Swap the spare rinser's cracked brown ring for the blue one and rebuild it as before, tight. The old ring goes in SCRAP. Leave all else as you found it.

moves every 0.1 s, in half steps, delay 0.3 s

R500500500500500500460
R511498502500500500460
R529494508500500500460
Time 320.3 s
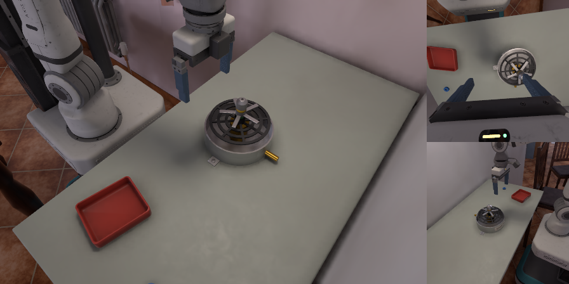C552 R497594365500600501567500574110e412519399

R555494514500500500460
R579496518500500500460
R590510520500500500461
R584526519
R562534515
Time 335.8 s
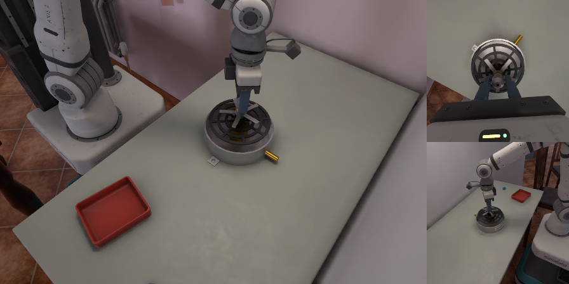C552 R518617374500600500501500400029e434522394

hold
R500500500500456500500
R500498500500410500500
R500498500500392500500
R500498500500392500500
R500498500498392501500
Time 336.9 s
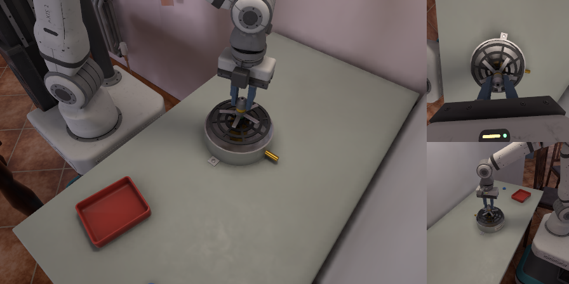C552 R518617374500600500595500469026e434522394

R500498500498390501500
R500498500498392501500
R500498500499392503500
R500498500499392503500
R500498500498392501500
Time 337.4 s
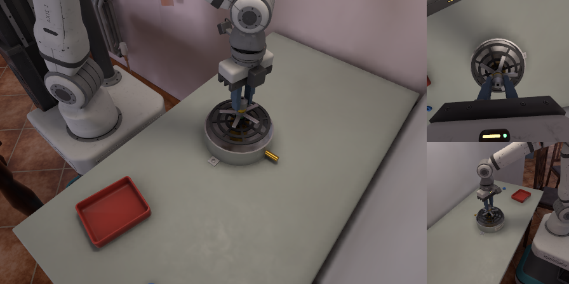C552 R518617374501600500575500566026e434522394

R500498500498392501500
R500498500498392501500
R500498500498390501500
R500498500498390501500
R500498500498392501500
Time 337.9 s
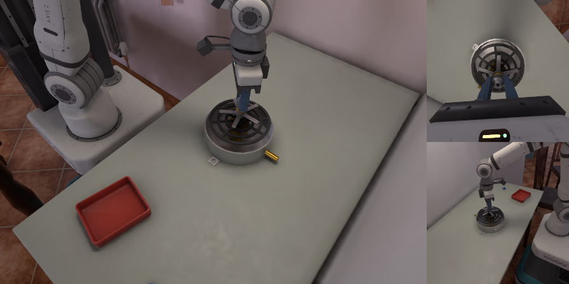C552 R518617374500600501484499599026e434522394

R500498500500392500500
R500498500500392500500
R500498500500392500500
R500498500500392500500
R500498500500392500500
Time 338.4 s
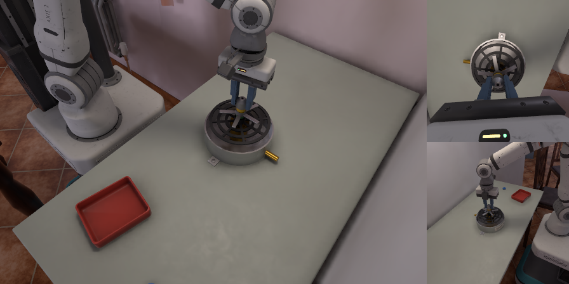C552 R518617374500600500407500537026e434522394

R500498500500392500500
R500498500500390500500
R500498500500396500510
R500498500500430500509
R500498500498464501500
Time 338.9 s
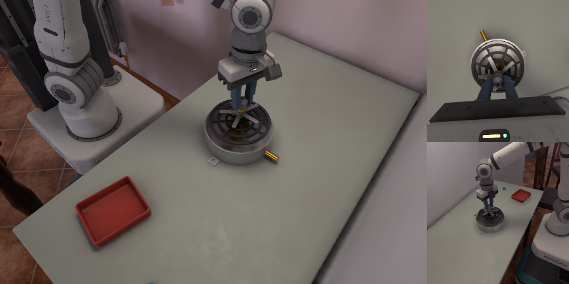C552 R518617374500600500420500441026e434522394

hold
R500500500500496500500
hold
hold
hold
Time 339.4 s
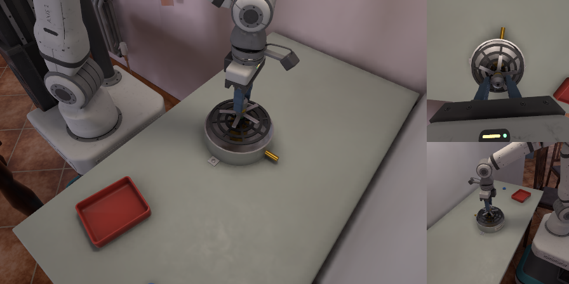C552 R518617374500600500454500411035e434522394

hold
R500500500500546500500
R500500500500592500500
R500500500500608500500
R500500500499608498500
R500500500499608498500
R498500501502608499500
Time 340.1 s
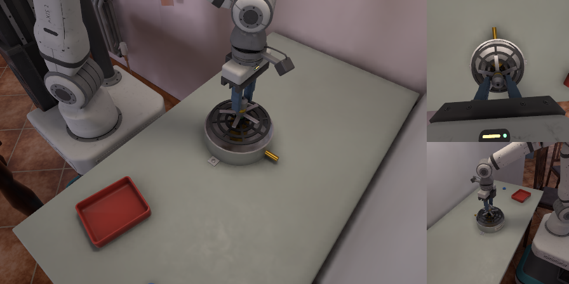C552 R518617374500600500428500431035e434522394

R500500500502608499500
R500500500500608500500
R500500500500608500500
R500500500500608500500
R500500500500608500500
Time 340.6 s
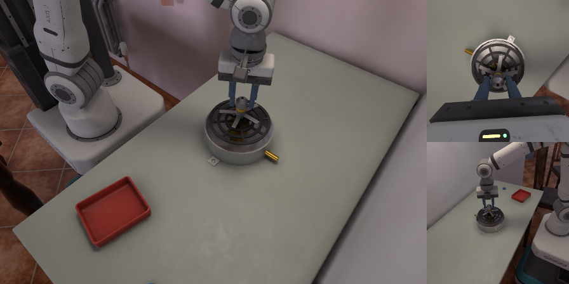C552 R518617374500600500401500516035e434522394

R500500500500610500500
R500500500500610500500
R500498500500608500500
R500498500499608498500
R500500500499608498500
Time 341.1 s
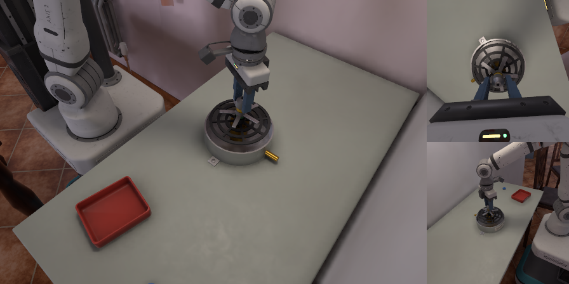C552 R518617374500600500462500592035e434522394

R498500501502608499500
R500500500502608499500
R500500500500608500500
R500500500500608500500
R500500500500608500500
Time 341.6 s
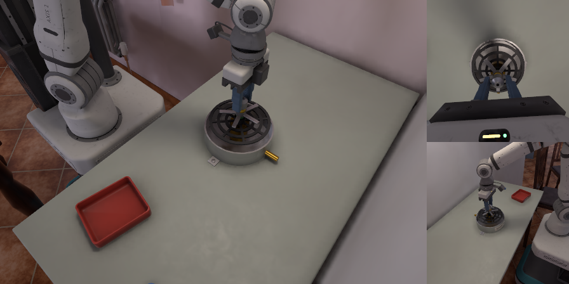C552 R518617374500600500567500574035e434522394

R500498500499608498500
R500498500499608498500
R500500500502608499500
R500500500502608499500
R500500500500610500500
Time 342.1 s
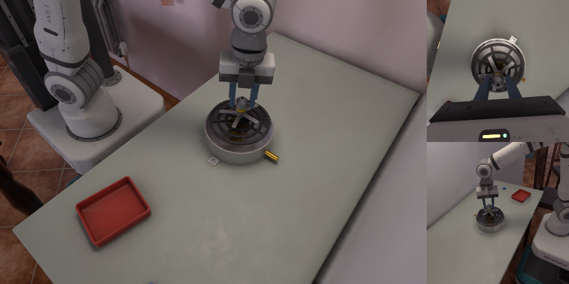C552 R518617374500600500598500482035e434522394

R498500501500610500500
R500500500499602498465
R500500500499570498500
R500500500500536500500
hold
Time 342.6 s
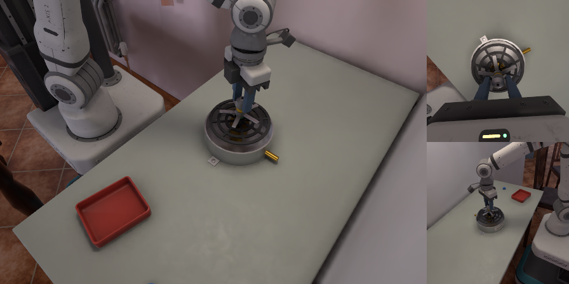C552 R518617374500600500535501406035e434522394

hold
R500500500500500500500
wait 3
R500498500500454500500
R500498500500410500500
R500498500500394500500
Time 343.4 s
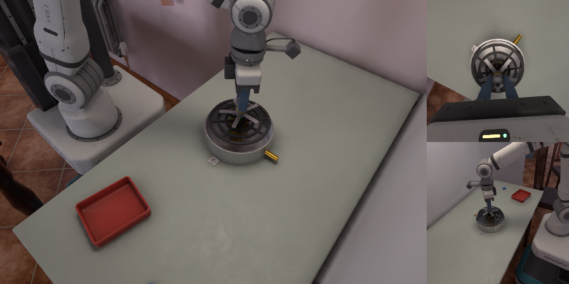C552 R518617374500600500501500400026e434522394

R500498500498392501500
R500498500498390501500
R500498500498392501500
R500498500500392500500
R500498500500392500500
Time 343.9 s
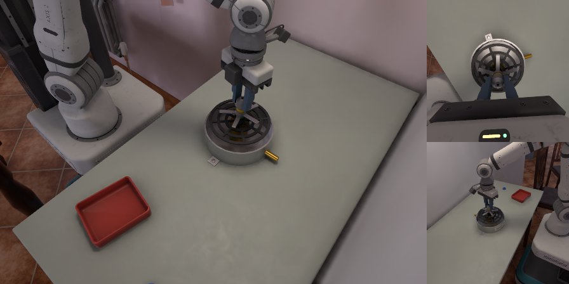C552 R518617374500600500568500427026e434522394

R500498500498392501500
R500498500498390501500
R500498500499390503500
R500498500499392503500
R500498500500392500500
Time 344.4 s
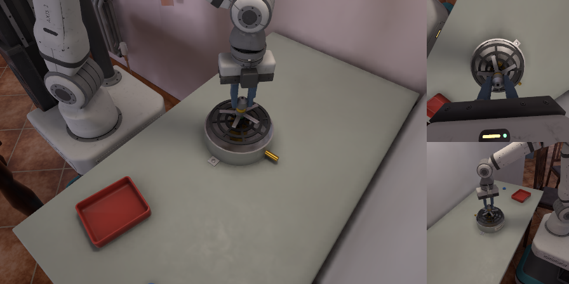C552 R518617374500600500598500520026e434522394

R500498500500392500500
R500498500498392501500
R500498500498392501500
R500498500498392501500
R500498500498392501500
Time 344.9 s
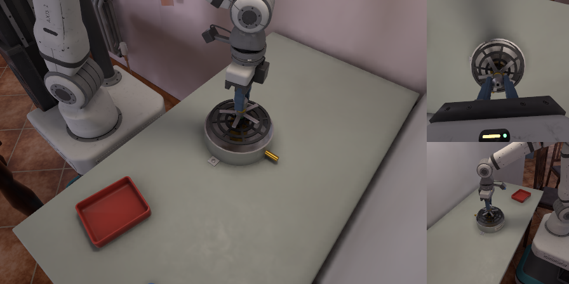C552 R518617374500600500534500594026e434522394

R500498500498390501500
R500498500498390501500
R500498500498392501500
R500498500500392500500
R500498500500392500500
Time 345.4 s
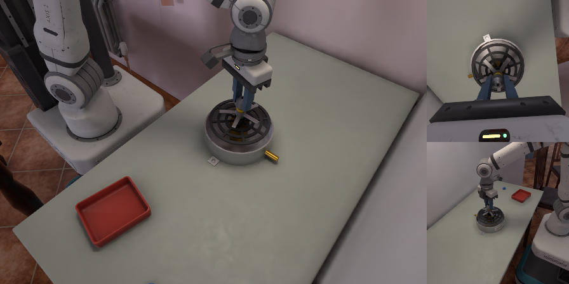C552 R518617374500600501437500578026e434522394

R500498500500392500500
R500498500500392500500
R500498500500392500500
R500498500498390501500
R500498500498396501510
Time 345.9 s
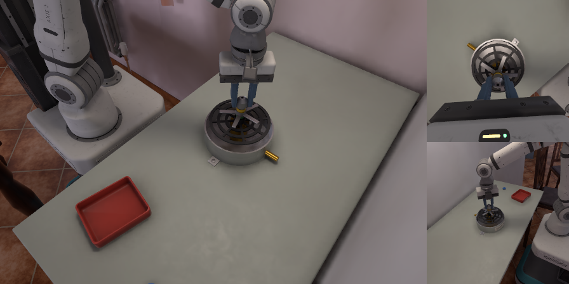C552 R518617374500600500400500498026e434522394

R500498500500430500509
R500498500500464500500
hold
hold
hold
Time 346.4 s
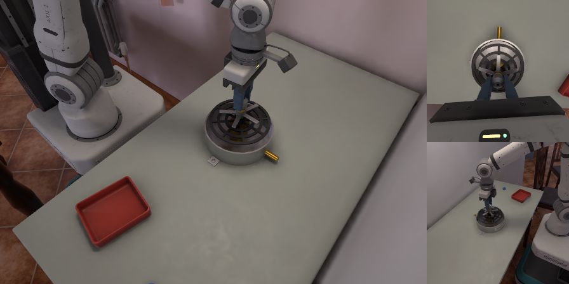C552 R518616374500600500449500414029e434522394

hold
hold
R500500500500542500500
R500500500500586500500
R500500500500602500500
R500500500500604500500
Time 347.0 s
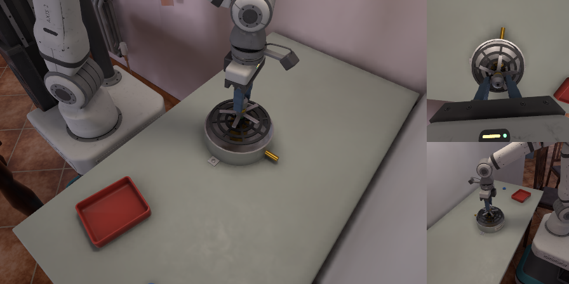C552 R518616374500600500454500411035e434522394

R500500500500604500500
R500500500500604500500
R500500500500604500500
R500498500499602498500
R500498500499602498500
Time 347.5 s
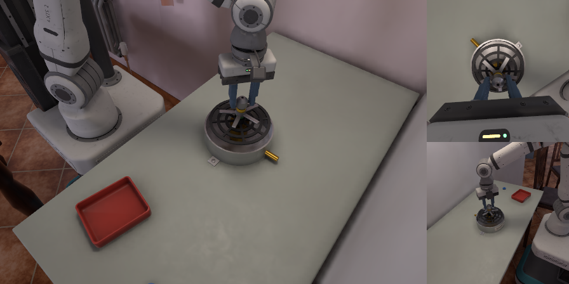C552 R518616374500600500400500491035e434522394

R498500501500604500500
R500502500502604499500
R500500500502604499500
R500498500500604500500
R500500500500604500500
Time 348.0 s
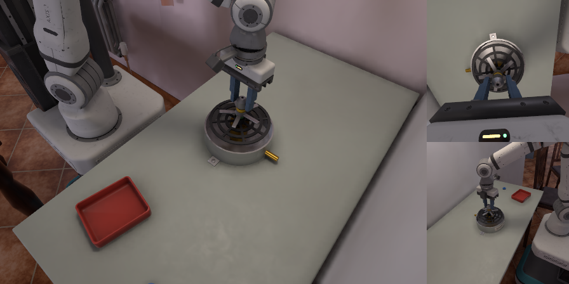C552 R518616374500600500437500577035e434522394

R500500500500602500500
R500500500500602500500
R500500500500604500500
R500500500499604498500
R500498500499604498500
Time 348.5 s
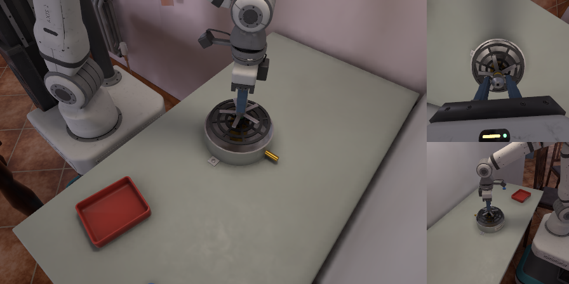C552 R518616374500600500529500596035e434522394

R500498500502604499500
R500500500502602499500
R500500500500602500500
R498500501500604500500
R500500500500604500500
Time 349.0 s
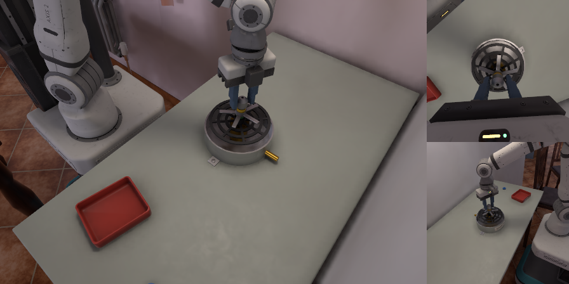C552 R518616374500600500592500539035e434522394

R500500500499604498500
R500500500499604498500
R500498500500602500500
R500500500500596500465
R500500500500568500500
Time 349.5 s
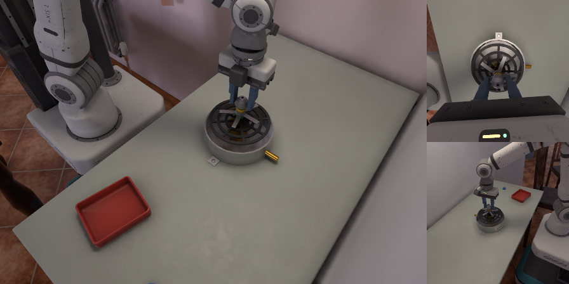C552 R518617374500600500578500437035e434522394

R498500501499536498500
R500498500499514498500
hold
hold
hold
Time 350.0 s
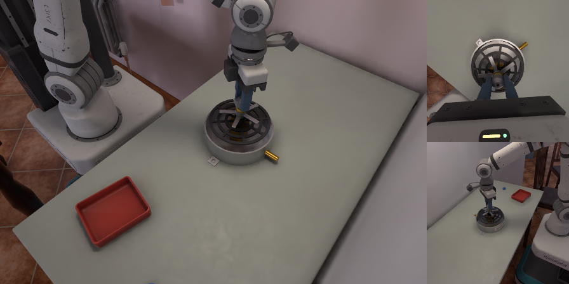C552 R518617374500600500526500404026e434522394

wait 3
R500496500500500500500
hold
hold
R500496500500456500500
R500496500500412500500
R498496501500398500500
R498496501500398500500
R500496500500396500500
R500496500499396503500
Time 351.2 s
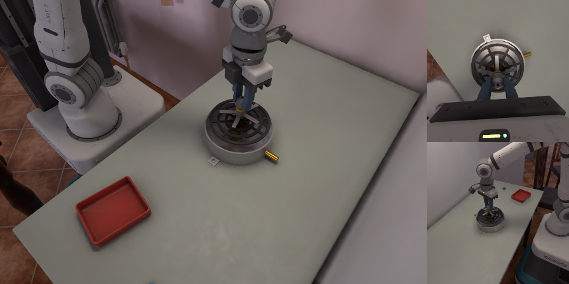C552 R518617374500600500563500422026e434522394

R500496500498396501500
R500496500500396500500
R500496500501398502500
R500496500498398501500
R500496500498396501500
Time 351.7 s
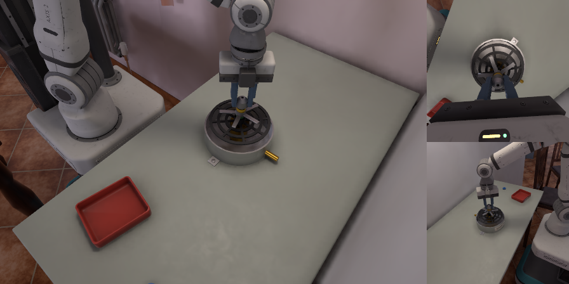C552 R518616374500600500600500509026e434522394

R500496500498396501500
R500496500499396503500
R500496500499396503500
R500496500498396501500
R500496500500396500500
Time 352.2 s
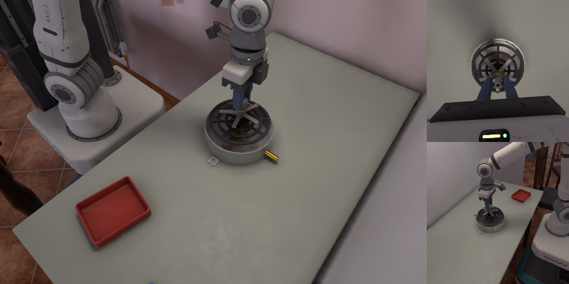C552 R518616374501600500549500587026e433522394

R500496500498396501500
R500496500498396501500
R500496500500398500500
R500496500500398500500
R500496500500396500500
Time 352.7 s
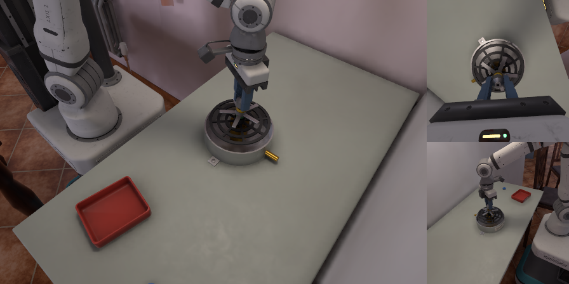C552 R518616374500600500455500589026e434522394

R500496500500396500500
R500494500500396500500
R500494500500396500500
R500492500500396500500
R500492500498396501500
